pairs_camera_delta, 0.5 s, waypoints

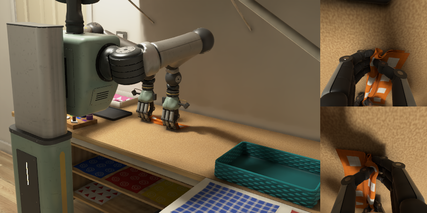R 56 90 1748, -2 96 29, -60 22 -77, 0, tips 0 -7 142, 23 5 145, 0 11 146, -23 5 144. L -67 55 1858, -3 96 28, 61 -20 77, 0, tips 0 7 141, 23 -9 145, 0 -11 145, -23 -9 145. Base. Camera 1373, 3 -96 -28

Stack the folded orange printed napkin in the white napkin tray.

R: position x=+1 y=-7 z=-1 rotation rx=+0.7 ry=+0.5 rz=+0.0 thumb thumb_x=+0 thumb_y=+7 thumb_z=-3 index index_x=+0 index_y=-1 index_z=+0 middle middle_x=+0 middle_y=-6 middle_z=-2 ring ring_x=+0 ring_y=-1 ring_z=+0 | L: position x=+1 y=-7 z=-1 rotation rx=+0.4 ry=+0.9 rz=-0.3 grip=-1 thumb thumb_x=+0 thumb_y=-7 thumb_z=-1 index index_x=+0 index_y=+5 index_z=-1 middle middle_x=+0 middle_y=+7 middle_z=-1 ring ring_x=+0 ring_y=+5 ring_z=-1 | base forward=+0 left=+0 turn_left=+0.0
